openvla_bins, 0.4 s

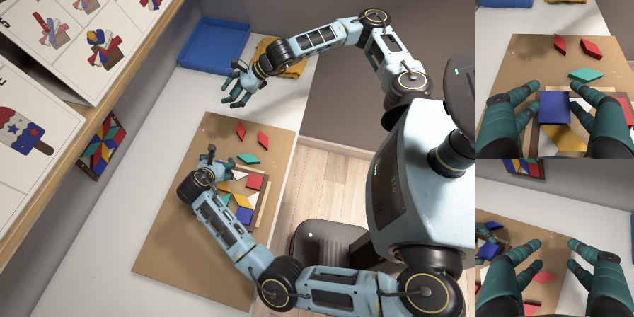R -29 -206 943, -68 39 62, -4 -86 51, 38, tips 19 -27 131, 19 27 131, -19 27 131, -19 -27 131. L -57 15 929, 25 -27 93, 95 23 -19, 44, tips 19 30 131, 19 -30 131, -19 -31 131, -19 31 131. Base. Camera 1743, -4 -50 -87

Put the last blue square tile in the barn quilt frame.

128 126 128 128 128 128 87 128 128 128 128 128 128 128 128 128 128 128 128 128 129 128 129 128 130 101 128 128 128 128 128 128 128 129 128 128 127 128 128 128 128
